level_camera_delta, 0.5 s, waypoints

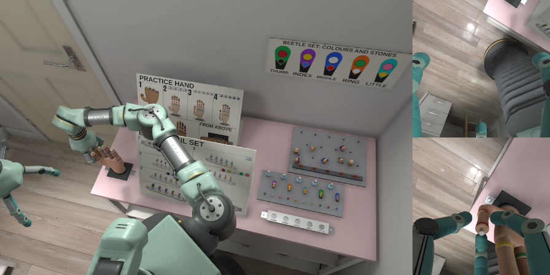R -523 1024 527, -6 100 -3, 97 5 -25, 30, tips 0 -23 146, 20 11 146, -20 12 147. L -542 752 277, 0 100 0, 73 0 68, 142, tips 0 82 147, 71 -41 147, -71 -41 147. Base. Camera 1149, -7 87 49, 100 8 0

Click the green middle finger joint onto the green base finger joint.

R517321501500514499501t500500500i500500500m500500500 L500500500500500500500 B500500500
